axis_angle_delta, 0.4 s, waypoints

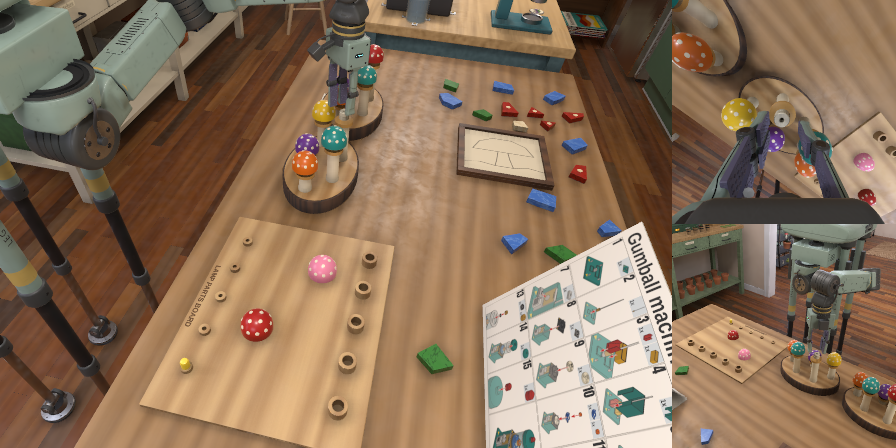R 666 279 192, 0 0 -100, 65 -76 0, 37. Base. Camera 759 -581 689, -7 70 -71, 99 15 5

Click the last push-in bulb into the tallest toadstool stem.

position: -2.3 -7.8 2.7; rotation: -0.06 0.02 -1.00 6.7; gripper: 2.8
